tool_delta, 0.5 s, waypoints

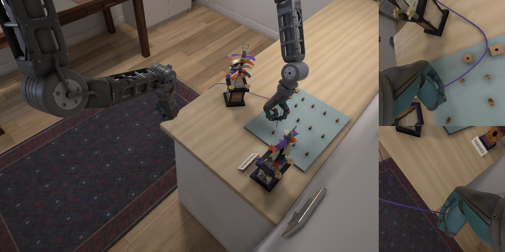R -108 734 639, -54 80 25, 72 60 -35, 0, tips 18 38 106, 19 50 107, 7 45 63, -11 43 55. L 376 761 625, 38 80 -46, 83 -52 -22, 0, tips 17 -39 105, 20 -48 106, 7 -45 63, -10 -43 56. Base. Camera 1612, 1 79 62, 100 -1 0

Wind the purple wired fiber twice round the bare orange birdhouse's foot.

R500499501t500509495i502491494m500500500r500500500 L491492501500500505501t502492496i501507496m500500500r500500500 B500499500
